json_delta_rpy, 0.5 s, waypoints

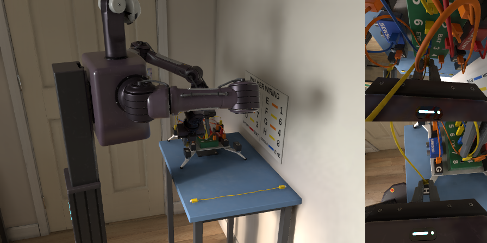R 353 112 115, 8 53 -84, 99 -15 0, 12. L 469 170 114, -8 -54 -84, 99 -15 0, 12. Base. Camera -170 -1166 789, 34 86 -38, 93 -37 -2

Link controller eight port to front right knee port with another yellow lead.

{"right": {"position": {"x": -2.0, "y": 0.3, "z": -13.9}, "rotation": {"roll": 0.2, "pitch": -0.1, "yaw": 0.1}, "grip": 0.00}, "left": {"position": {"x": -1.7, "y": -0.7, "z": -14.9}, "rotation": {"roll": 0.3, "pitch": -0.3, "yaw": 0.0}, "grip": 0.00}, "base": {"forward": 0.0, "left": -0.3, "turn_left": 0.0}}
